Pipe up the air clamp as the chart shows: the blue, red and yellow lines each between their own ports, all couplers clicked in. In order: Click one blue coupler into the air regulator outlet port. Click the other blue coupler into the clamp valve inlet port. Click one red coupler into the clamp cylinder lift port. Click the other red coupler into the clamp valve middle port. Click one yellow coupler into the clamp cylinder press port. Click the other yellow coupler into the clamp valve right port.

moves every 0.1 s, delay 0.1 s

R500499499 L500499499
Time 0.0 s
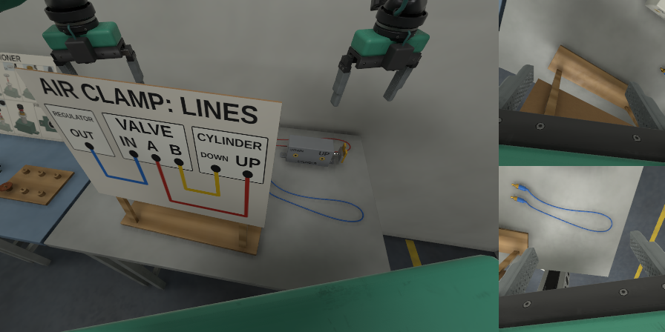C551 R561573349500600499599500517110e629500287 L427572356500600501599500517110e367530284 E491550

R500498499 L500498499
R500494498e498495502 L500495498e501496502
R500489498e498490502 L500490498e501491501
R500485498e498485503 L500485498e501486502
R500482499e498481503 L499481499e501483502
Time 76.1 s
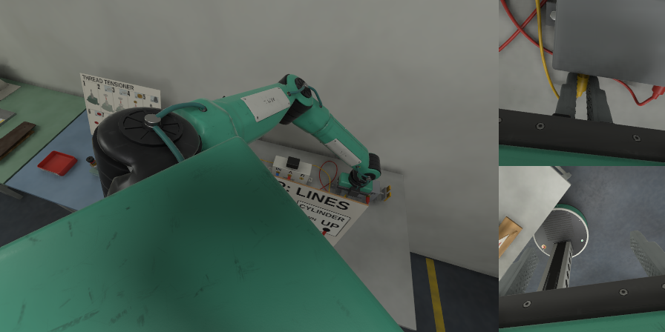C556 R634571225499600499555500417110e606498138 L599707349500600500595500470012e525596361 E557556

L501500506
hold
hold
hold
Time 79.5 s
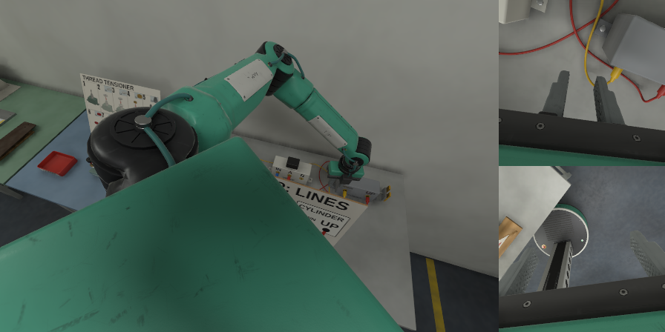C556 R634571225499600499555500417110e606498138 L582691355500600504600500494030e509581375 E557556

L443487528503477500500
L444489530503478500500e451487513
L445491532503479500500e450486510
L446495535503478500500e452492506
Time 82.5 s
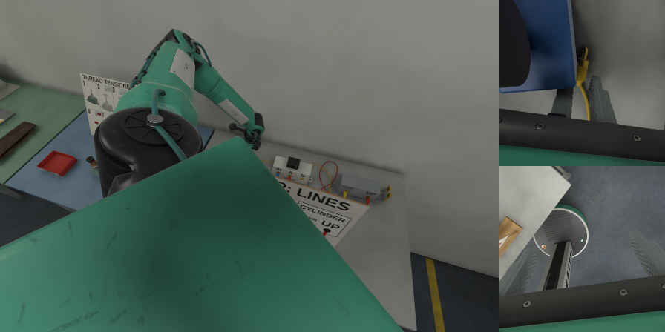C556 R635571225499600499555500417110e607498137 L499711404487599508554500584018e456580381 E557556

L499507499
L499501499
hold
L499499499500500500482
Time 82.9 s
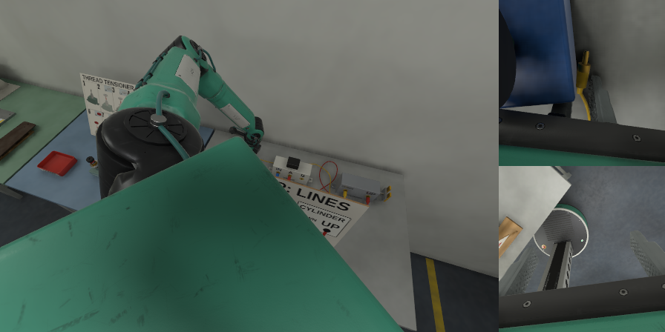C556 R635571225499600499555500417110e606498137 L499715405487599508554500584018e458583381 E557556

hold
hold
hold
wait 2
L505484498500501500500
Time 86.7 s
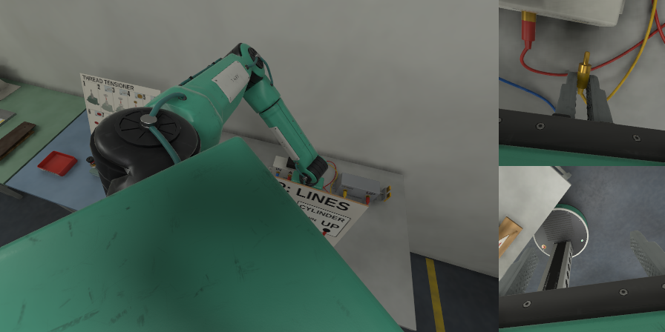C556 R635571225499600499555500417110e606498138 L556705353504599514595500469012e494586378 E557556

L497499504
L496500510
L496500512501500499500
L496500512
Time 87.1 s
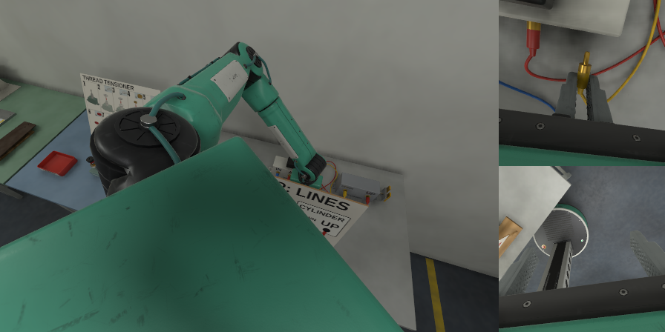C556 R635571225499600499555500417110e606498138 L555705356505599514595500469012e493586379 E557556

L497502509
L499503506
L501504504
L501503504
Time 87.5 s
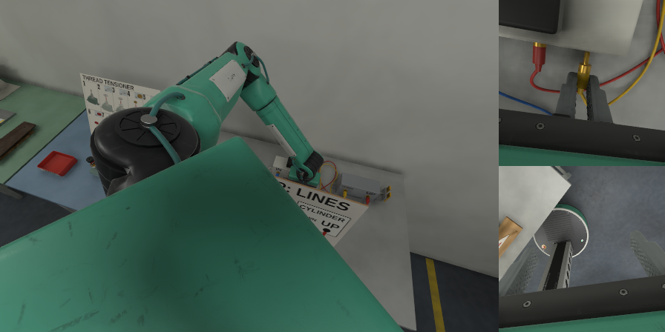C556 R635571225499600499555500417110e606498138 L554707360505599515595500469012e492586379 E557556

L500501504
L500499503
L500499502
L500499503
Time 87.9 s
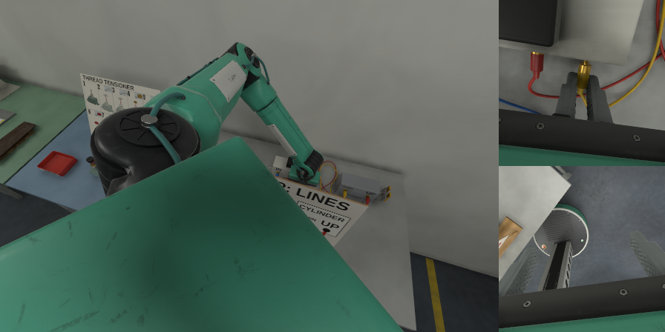C556 R635571225499600499555500417110e606498138 L555707361505599515595500469012e492586379 E557556

hold
L499499502
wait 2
L500499505
L501499507
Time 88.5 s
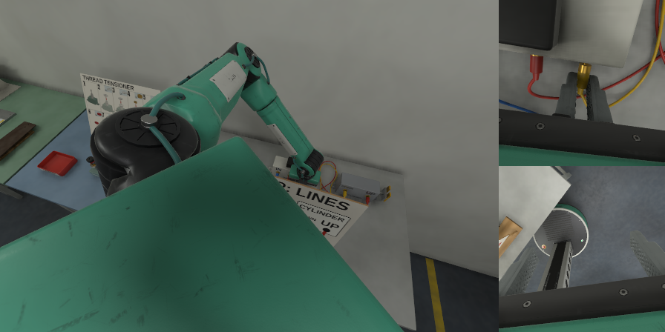C556 R635571225499600499555500417110e606498138 L555707362505599515595500469012e492586379 E557556

L502499509
L502499510
L502499510
L502499511
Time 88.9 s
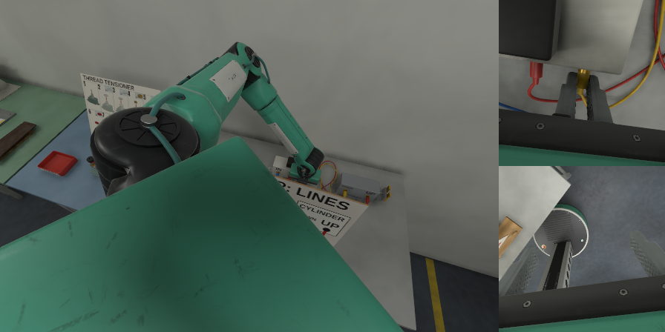C556 R635571225499600499555500417110e606498138 L556707364505599514595500469012e493586379 E557556

hold
hold
hold
hold
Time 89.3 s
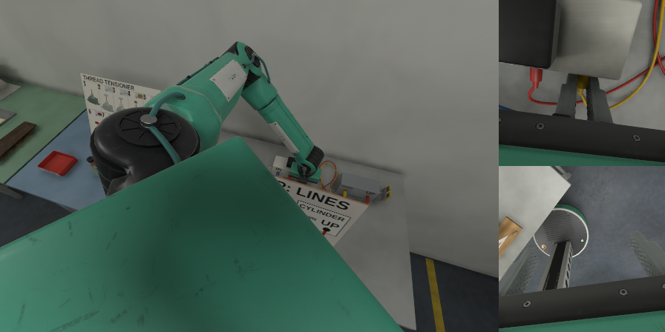C556 R635571225499600499555500417110e606498139 L556707365505599514595500469012e493586379 E557556

L500500504
L499499501
L498499499
L498499497
hold
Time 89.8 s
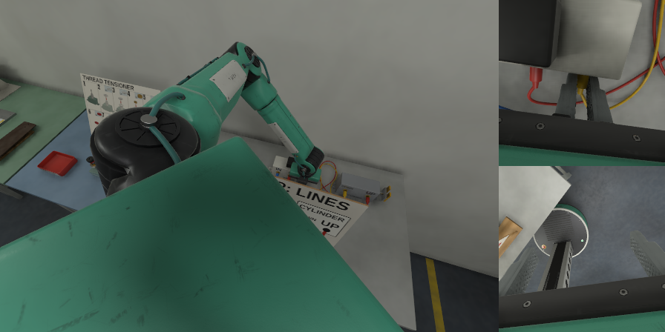C556 R635571225499600499555500417110e606498138 L556707364505599515595500469012e492586379 E557556

hold
hold
hold
L499499499
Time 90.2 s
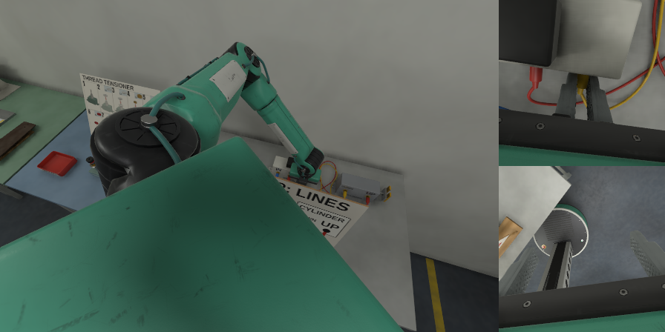C556 R634571225499600499555500417110e606498137 L556707364505599515595500469012e492586379 E557556

hold
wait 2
L499499499
hold
hold
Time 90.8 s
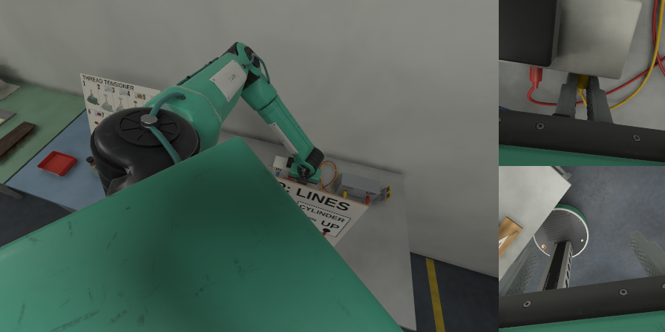C556 R635571225499600499555500417110e606498137 L556707364505599515595500469012e492586379 E557556

hold
L499499499500500500518
hold
hold
hold
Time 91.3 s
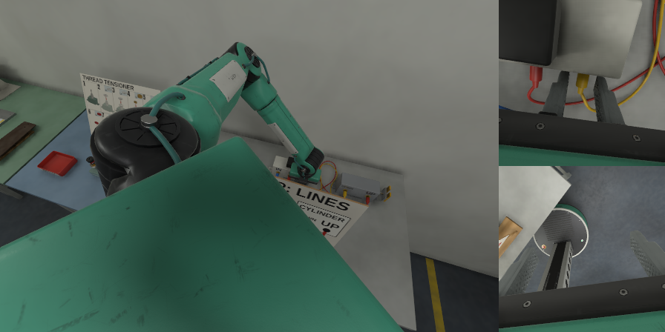C556 R635571225499600499555500417110e606498138 L556707364505599515595500469030e492586379 E557556

hold
L499493498
L497482496500500500513
L496469495
L497458494500500500512
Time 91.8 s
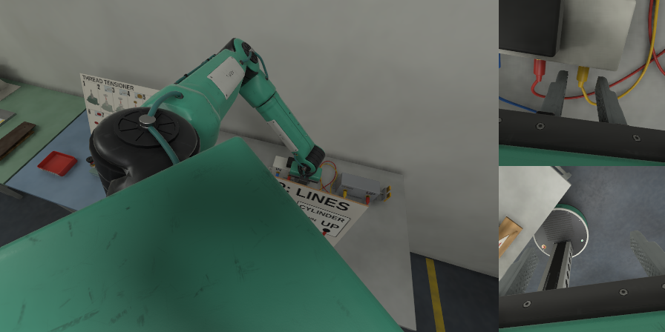C556 R635571225499600499555500417110e606498137 L555702363505599515595500469043e491584379 E557556

L498453496
L499453498
L500460499e490477505
L500469499e495481503
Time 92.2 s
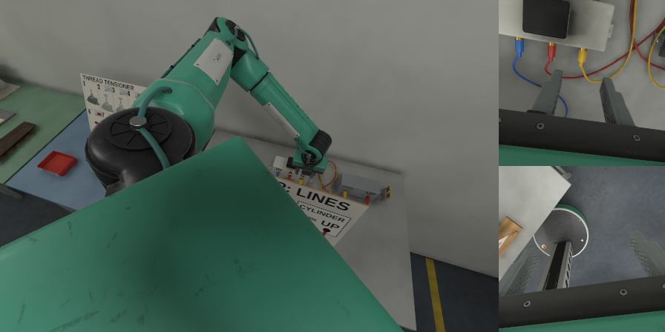C556 R635571225499600499555500417110e606498138 L555683362506599515595499469046e484574383 E557556

L499481500
hold
hold
L500499499
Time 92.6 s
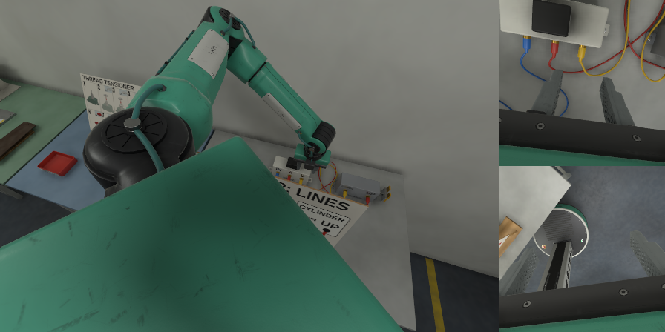C556 R635572225499600499555500417110e606498138 L555676362505599515595500469046e481569384 E557556

hold
hold
L500499499
hold
L500499499
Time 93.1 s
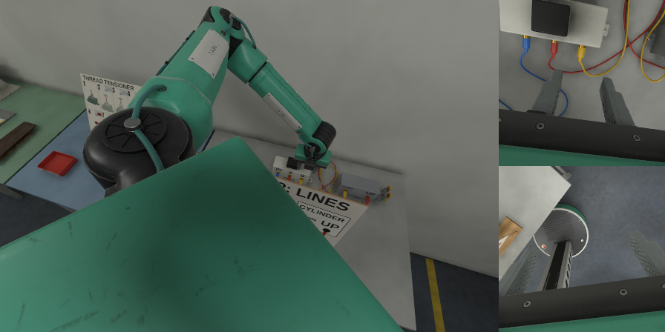C556 R635571225499600499555500417110e606498138 L555676362505599515595500469046e482569384 E557556

hold
hold
hold
hold
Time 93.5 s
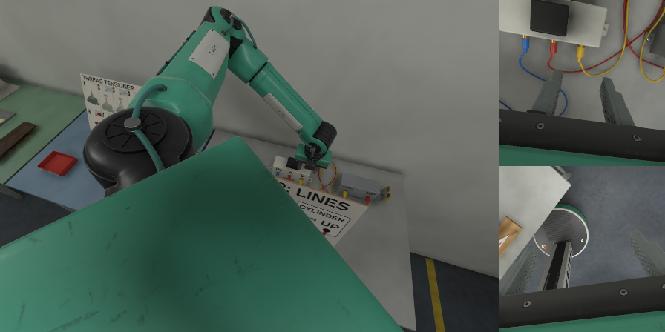C556 R635571225499600499555500417110e606498138 L555676362505599515595500469046e482569384 E557556

hold
hold
hold
hold
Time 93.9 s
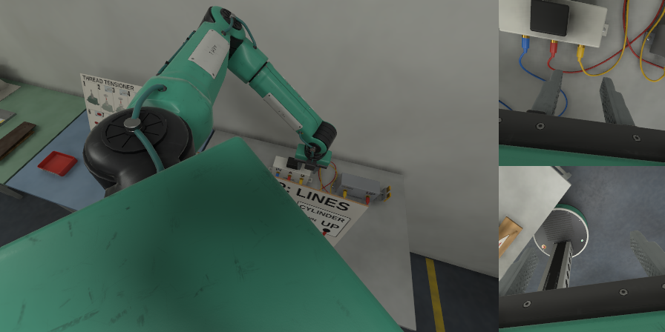C556 R635571225499600499555500417110e606498138 L555676362505599515595500469046e482569384 E557556

done
